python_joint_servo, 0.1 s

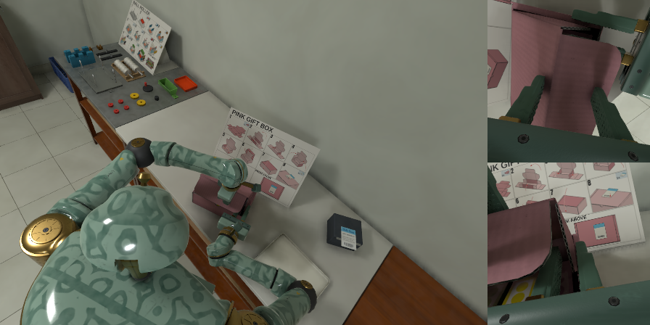R joints 60 31 -93 119 -5 -112 130, 529 -97 108, 100 -3 -4, -3 -100 0, 19. L joints 101 6 -84 91 113 -117 30, 516 -34 168, 25 1 -97, -97 4 -25, 57. Torso joints 245. Base. Camera 9 -158 981, 63 13 -76, 39 -90 17
right.servo_j([1.044, 0.543, -1.626, 2.082, -0.084, -1.958, 2.270])
right.gripper.move(0.019)
left.servo_j([1.761, 0.108, -1.468, 1.586, 1.981, -2.034, 0.528])
left.gripper.move(0.057)
torso.move(0.245)
base.move(0.000, 0.000, 0.000)

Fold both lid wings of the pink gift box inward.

right.servo_j([1.041, 0.541, -1.621, 2.082, -0.080, -1.961, 2.270])
right.gripper.move(0.029)
left.servo_j([1.749, 0.105, -1.467, 1.585, 1.960, -2.022, 0.524])
